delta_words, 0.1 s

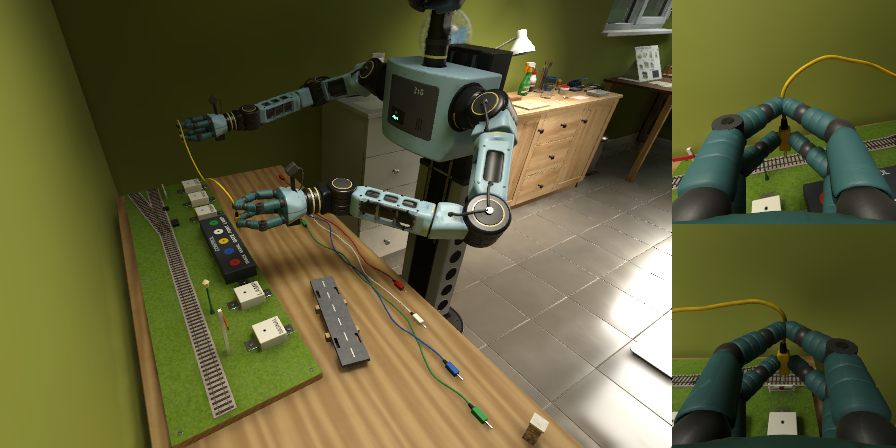R -471 388 1107, -85 7 -52, -52 3 85, 0, tips 19 -3 130, 19 6 132, -19 10 131, -19 -11 131. L -183 387 626, -93 0 -37, -37 10 93, 0, tips 19 4 130, 19 -5 132, -19 -10 131, -19 11 130. Base. Camera 605, 2 55 84, 100 -3 0

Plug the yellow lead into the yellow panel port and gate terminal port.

R left 27 down 17 near 19 tipaway 0t500530478i500456459m500457463r500544463 L left 57 down 13 away 40 tipaway 6 ccw 10 tipright 4t500470478i500545458m500542465r500459467 B500500500
